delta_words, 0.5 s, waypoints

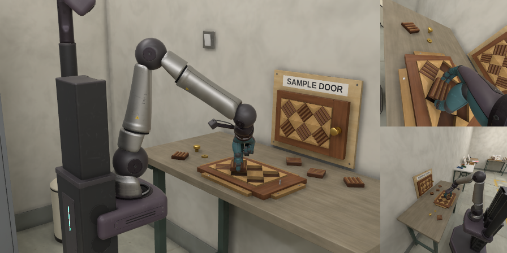R 170 522 1446, 0 100 2, 12 -2 99, 51, tips 15 13 124, 24 80 125, 6 80 125, -10 43 56, -22 42 51. Base. Camera 1377, 0 26 97, 100 0 0

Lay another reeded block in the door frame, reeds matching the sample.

R right 3 down 6 near 3 ccw 1 close 15t501512499i499494500m500494499r499500500l501500501
